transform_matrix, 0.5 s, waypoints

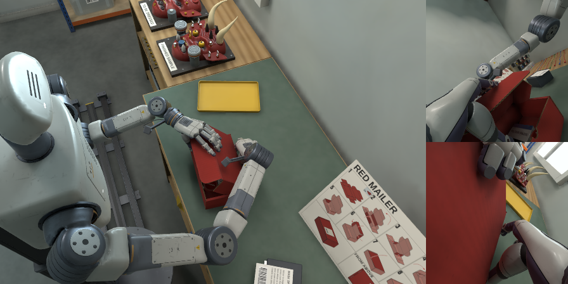R 592 48 56, 1 0 -100, 17 99 0, 96, tips 16 -16 120, 23 99 126, 6 106 125, -10 40 66, -21 39 60. L 457 80 155, 30 -62 -72, -45 58 -68, 96, tips 15 8 123, 32 -113 121, 4 -106 126, -12 -107 122, -28 -105 102. Camera 254 -497 1181, 20 50 -84, 93 -37 0
right matrix: -0.986 0.166 0.005 0.592 0.166 0.986 -0.005 0.048 -0.006 -0.004 -1.000 0.056; gripper: 0.096; thumb: 0.016 -0.016 0.120; index: 0.023 0.099 0.126; middle: 0.006 0.106 0.125; ring: -0.010 0.040 0.066; little: -0.021 0.039 0.060
left matrix: -0.840 -0.449 0.304 0.457 -0.532 0.575 -0.621 0.080 0.104 -0.684 -0.722 0.155; gripper: 0.096; thumb: 0.015 0.008 0.123; index: 0.032 -0.113 0.121; middle: 0.004 -0.106 0.126; ring: -0.012 -0.107 0.122; little: -0.028 -0.105 0.102

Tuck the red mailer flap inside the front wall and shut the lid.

right matrix: -0.990 0.139 0.002 0.588 0.139 0.990 -0.002 0.052 -0.003 -0.001 -1.000 0.055; thumb: 0.018 -0.017 0.120; index: 0.028 0.098 0.126; ring: -0.010 0.040 0.067
left matrix: -0.836 -0.468 0.286 0.464 -0.537 0.593 -0.600 0.085 0.111 -0.655 -0.748 0.143; gripper: 0.088; thumb: 0.012 0.007 0.123; index: 0.016 -0.094 0.127; ring: -0.013 -0.107 0.121
